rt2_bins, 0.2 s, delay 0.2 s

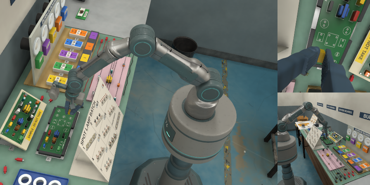R 667 -146 106, 13 -6 -99, 93 -35 14, 10. Base. Camera 771 1005 1523, -25 -64 -73, -96 22 15

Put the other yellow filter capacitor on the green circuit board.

0 141 162 126 128 128 128 232 128 128 128
